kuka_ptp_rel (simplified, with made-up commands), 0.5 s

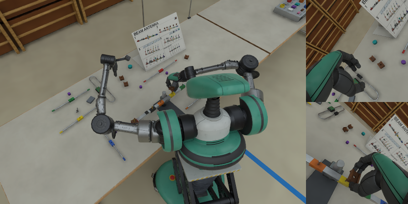R joints 116 24 -86 119 68 -78 68, 442 81 159, -1 -1 -100, 86 51 -1, 27, tips 17 26 125, 24 68 125, 6 67 125, -10 43 56, -22 42 51. L joints 99 76 -58 96 79 -80 18, 578 413 238, 0 -1 -100, -100 -1 0, 37, tips 15 -21 124, 24 -73 125, 6 -73 125, -10 -40 66, -21 -39 59. Torso joints 131. Base. Camera -353 353 1157, 58 -11 -81, -20 -98 -2

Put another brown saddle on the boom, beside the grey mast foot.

R: PTP_REL {A1 -1.71, A2 0.31, A3 -1.64, A4 1.27, A5 -2.80, A6 0.80, A7 1.36}
R: GRIP(12.2)
L: GRIP(36.8)
